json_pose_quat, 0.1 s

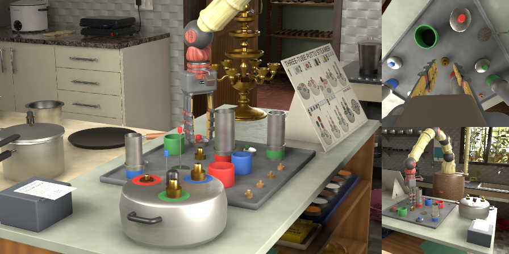R 729 15 82, -1 0 -100, -58 -81 1, 46. Base. Camera -153 1505 571, 50 -82 -26, -85 -52 -1
{"arm": {"position": [0.729, 0.015, 0.082], "rotation": [0.003, 0.952, -0.307, -0.004], "gripper": 0.046}, "base": [0.000, 0.000, 0.000]}

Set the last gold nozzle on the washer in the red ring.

{"arm": {"position": [0.728, 0.015, 0.078], "rotation": [0.003, 0.952, -0.305, -0.005]}}
